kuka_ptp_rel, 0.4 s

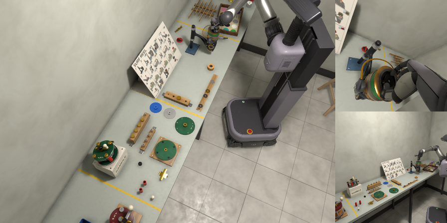R joints 148 49 46 116 -88 -102 122, 437 -241 241, 0 0 -100, 30 -96 0, 15, tips 14 20 91, 14 57 92, 5 38 53, -9 36 47. Torso joints 697. Base. Camera 797 1096 1515, -2 -50 -87, -100 4 0

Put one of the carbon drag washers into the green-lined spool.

PTP_REL {A1 -0.01, A2 0.03, A3 -0.08, A4 0.05, A5 -0.05, A6 0.07, A7 0.03}
GRIP(16.4)
SET_thumb({thumb_x 0.0, thumb_y -7.1, thumb_z 2.4})
SET_index({index_x -1.1, index_y 8.9, index_z 2.9})
SET_ring({ring_x 0.0, ring_y 0.1, ring_z 0.1})
